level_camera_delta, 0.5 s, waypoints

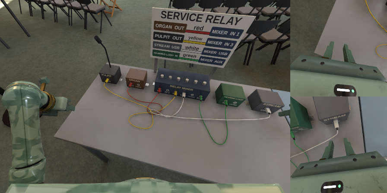R 657 498 279, 11 93 35, 97 -2 -24, 33. L -352 473 300, 1 92 39, 100 -1 -1, 31. Base. Head 0 52. Camera 618, 0 79 61, 100 0 0

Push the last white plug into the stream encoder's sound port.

R489487463500500501500 L500500500
